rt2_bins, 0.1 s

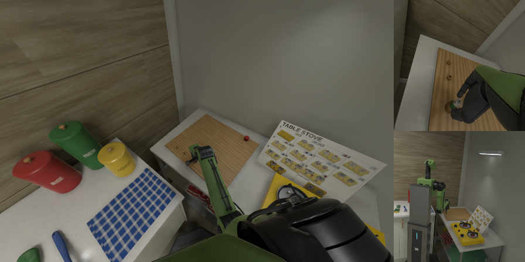R 520 -135 911, 0 0 -100, 100 6 0, 15, tips 15 26 124, 15 68 126, 6 43 74, -10 40 66. Base. Head -18 48. Camera 125 -25 1614, 64 -21 -74, -31 -95 0

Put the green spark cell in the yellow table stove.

0 129 128 128 128 128 128 227 128 132 128 128 123 128 128 128 128 128 128 128 128 128 128 128 128
